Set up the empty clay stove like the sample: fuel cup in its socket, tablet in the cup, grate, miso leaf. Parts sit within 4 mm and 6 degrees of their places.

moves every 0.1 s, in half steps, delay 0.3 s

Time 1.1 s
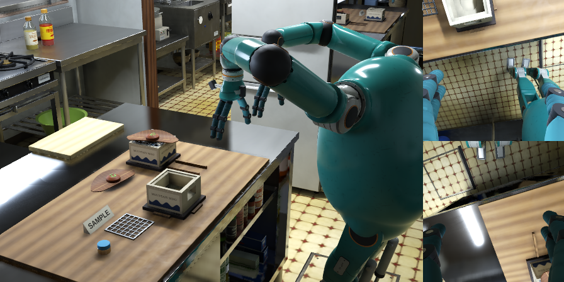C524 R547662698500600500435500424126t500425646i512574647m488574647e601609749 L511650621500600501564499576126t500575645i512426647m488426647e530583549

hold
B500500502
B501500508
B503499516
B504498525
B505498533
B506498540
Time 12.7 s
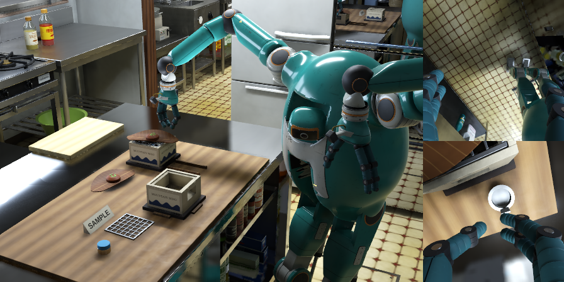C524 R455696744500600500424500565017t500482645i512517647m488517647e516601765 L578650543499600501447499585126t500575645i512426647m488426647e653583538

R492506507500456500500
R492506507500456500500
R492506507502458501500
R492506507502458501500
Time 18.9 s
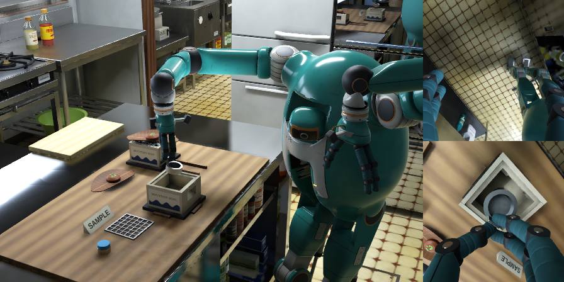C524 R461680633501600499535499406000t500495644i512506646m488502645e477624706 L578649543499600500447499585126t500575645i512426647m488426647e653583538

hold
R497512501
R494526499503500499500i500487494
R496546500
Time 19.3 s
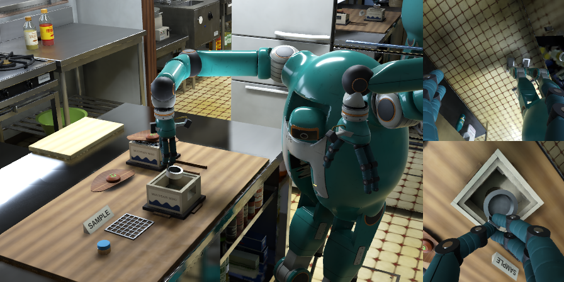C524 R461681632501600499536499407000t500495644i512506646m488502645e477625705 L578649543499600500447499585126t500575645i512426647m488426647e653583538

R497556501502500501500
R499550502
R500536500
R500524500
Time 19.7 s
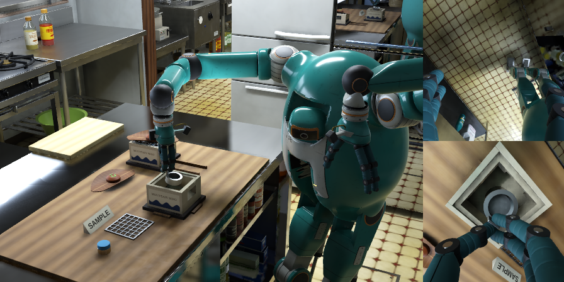C524 R460692632501600500536500407000t500495644i512506646m488502645e477629704 L578650543499600500447499585126t500575645i512426647m488426647e653583538

R500518500
R503512499
R504508500
R499512502
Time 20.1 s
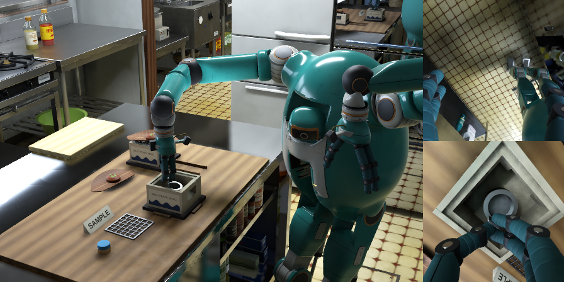C524 R460697632501600500536500407000t500495644i512506646m488502645e478632704 L578650543499600501447499585126t500575645i512426647m488426647e653583538

R489516503
R492512503
R497504501
hold
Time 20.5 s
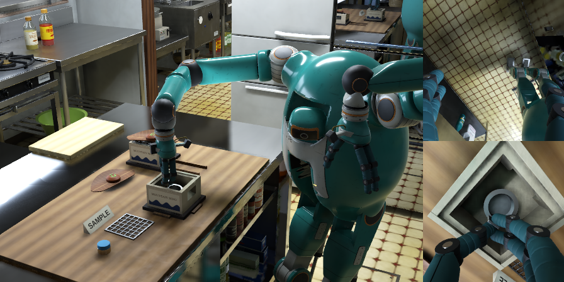C524 R459700632501600500536500407000t500495644i512506646m488502645e478634704 L578650543499600501447499585126t500575645i512426647m488426647e653583538

hold
Rt500505498i500494497m500497499
R500498500t500500501i500499500m500499500
R500496500t500499500i500502500m500501500
R500494500t500497500i500503500m500503500
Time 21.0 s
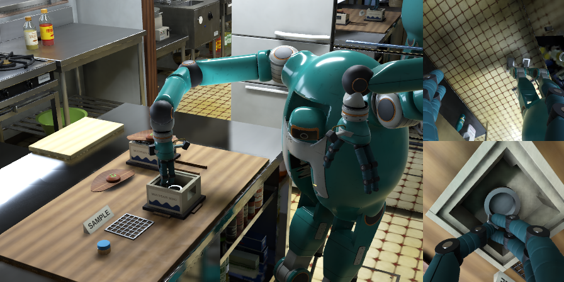C524 R459700632501600500536500407000t500495645i512506646m488502645e478634704 L578650543499600500447499585126t500575645i512426647m488426647e653583538

R500488500t500496499i500504499m500504499
R500478500t500491500i500508500m500509501
R500460500t500483500i500516500m500518501
R498444499t500479501i500520501m500522502e497466501
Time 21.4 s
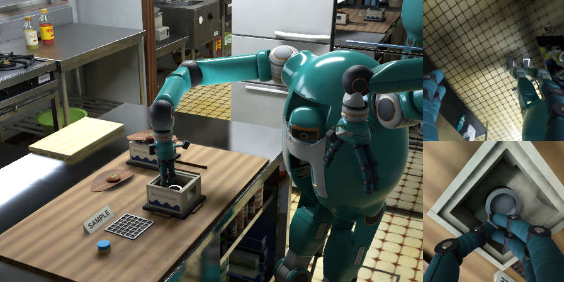C524 R459699632501600500536500407000t500492645i512508647m488504645e478633704 L578650543499600500447499585126t500575645i512426647m488426647e653583538

R498438499i500515500m500518501
R500446500i500509500m500511501
R500460500
R500476500m500503500
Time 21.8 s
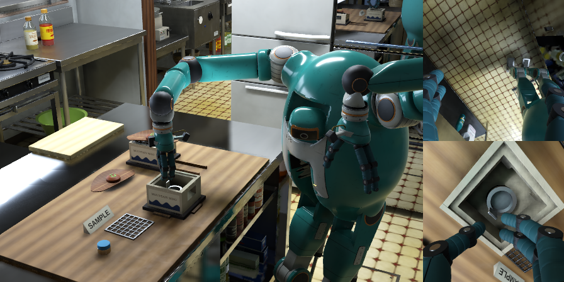C524 R459689632500600500536500407032t500474646i512525647m488522646e477627704 L578649543499600500447499585126t500575645i512426647m488426647e653583538

R500490500
R500496500
hold
hold
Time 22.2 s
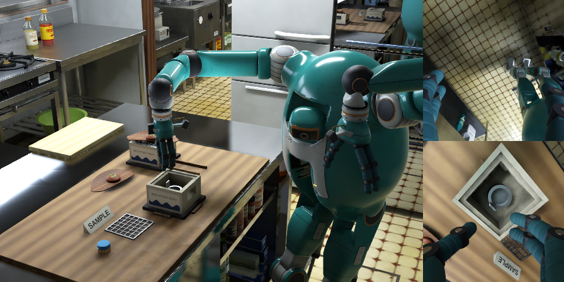C524 R459682632500600500536500407044t500468646i512530647m488530647e477624704 L578650543499600501447499585126t500575645i512426647m488426647e653583538

hold
B503503500
B508508500
B513514500
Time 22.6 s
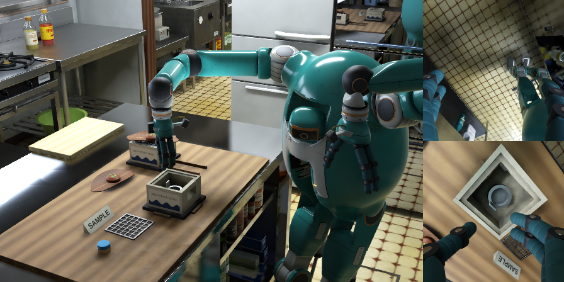C524 R459681632500600500536500407045t500468646i512530647m488531647e477624704 L578650543499600500447499585126t500575645i512426647m488426647e653583538

B518519500
B523524500
B527527500
B531531500
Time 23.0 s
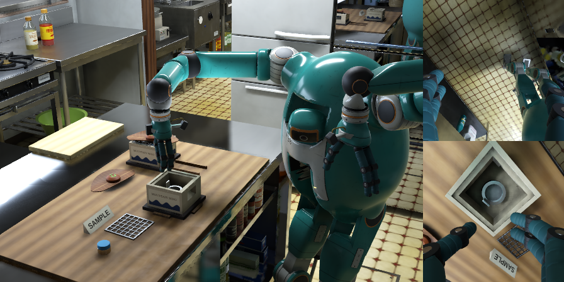C524 R457682625500600500536500407045t500468646i512530647m488531647e476624697 L577649536499600500447499585126t500575645i512426647m488426647e651583531

B533533500
B534535500
B535536500
B535536500
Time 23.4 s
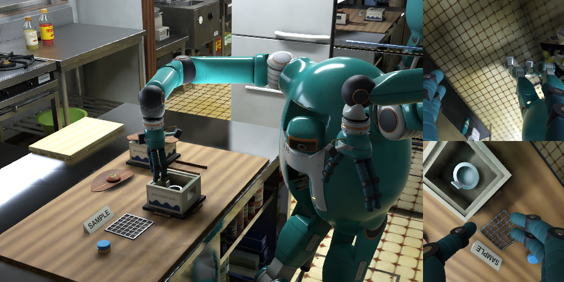C524 R453682607500600500536500407045t500468646i512530647m488531647e471624679 L572649518499600500447499585126t500575645i512426647m488426647e647583513

B534534500
B532532500
B529530500
B525526500
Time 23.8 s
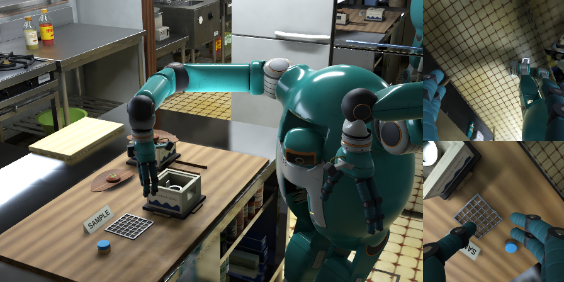C524 R448681585500600500536500407045t500468646i512530647m488531647e467624658 L567650496499600501447499585126t500575645i512426647m488426647e642583491

B521522500
B516517500
B511511500
B506506500
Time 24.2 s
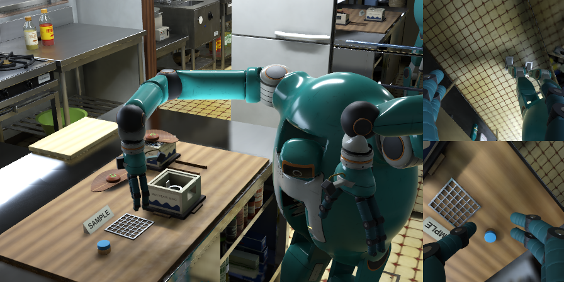C524 R445682569501600500536500407045t500468646i512530647m488531647e463624642 L564650480499600501447499585126t500575645i512426647m488426647e639583475

hold
hold
hold
hold
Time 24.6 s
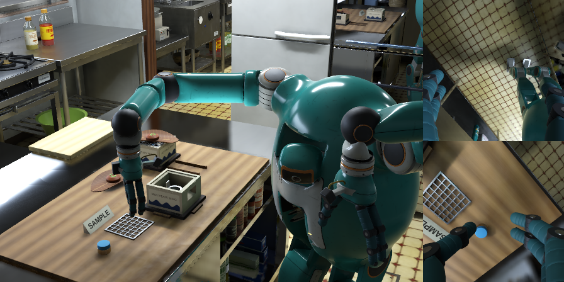C524 R444682565501600500536500407045t500468646i512530647m488531647e462624637 L563650476499600501447499585126t500575645i512426647m488426647e638583471

hold
R491506500t500501500m500499500
R481512501
R462522503
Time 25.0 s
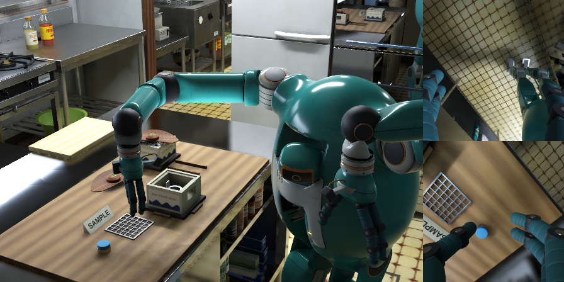C524 R444682565501600500536500407045t500468646i512530647m488531647e462624637 L563650476499600501447499585126t500575645i512426647m488426647e638583471

R447532502500502500500
R434544501
R428550503499502502500
R439548504
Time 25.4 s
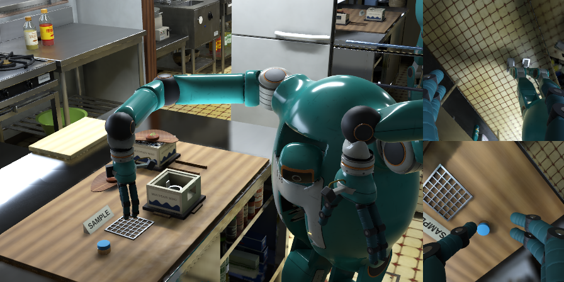C524 R436686566501600500536500407044t500469646i512530647m488530647e462627635 L563649476499600500447499585126t500575645i512426647m488426647e638583471

R455542504501502503500
R472532501
R489522499
R496512500
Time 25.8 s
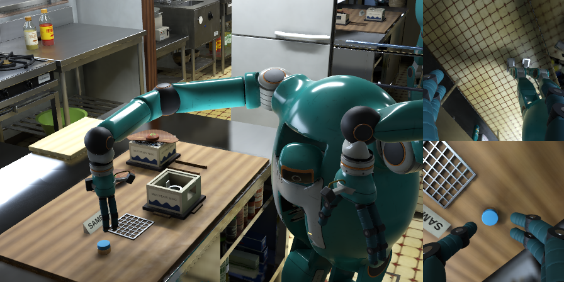C524 R423696566501600500534500406044t500469646i512530647m488530647e462632629 L563649476499600500447499585126t500575645i512426647m488426647e638583471

hold
hold
hold
R500508500
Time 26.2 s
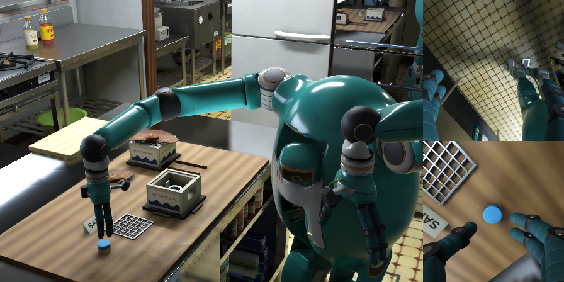C524 R421699566500600500534500406044t500469646i512530647m488530647e463634628 L563649476499600500447499585126t500575645i512426647m488426647e638583471

R499518502
R498534504498502499500
R497544505
R498544504
R500536500
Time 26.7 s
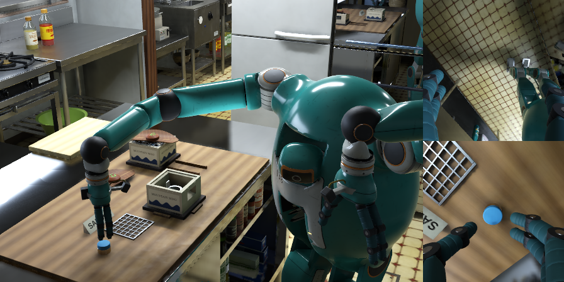C524 R421702566500600500534500406044t500469646i512530647m488530647e463636628 L563650476499600501447499585126t500575645i512426647m488426647e638583471

R500526500
R500516500
hold
R500502500
